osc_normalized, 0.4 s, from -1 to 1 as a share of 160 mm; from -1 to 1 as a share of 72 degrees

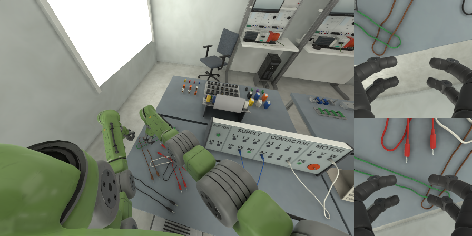R 475 274 935, 0 0 -100, -93 38 0, 45, tips 19 -31 131, 18 30 131, -18 31 131, -18 -31 131. L 373 424 974, 0 0 -100, -97 26 0, 46, tips 18 31 130, 18 -31 131, -18 -31 131, -18 31 131. Base. Head 14 50. Camera 108 24 1655, 62 16 -77, 25 -97 0

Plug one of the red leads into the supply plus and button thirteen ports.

[-0.016, -0.069, -0.055, -0.001, -0.002, -0.010, 0.33, 0.000, 0.006, 0.000, 0.000, -0.019, 0.001, 0.000, -0.017, 0.001, 0.000, 0.019, 0.001, 0.000, -0.003, 0.001, 0.000, 0.000, 0.000, 0.26, 0.000, 0.000, 0.000, 0.000, 0.000, 0.000, 0.000, 0.000, 0.000, 0.000, 0.000, 0.000, 0.000, 0.000, 0.000, 0.000, 0.000]
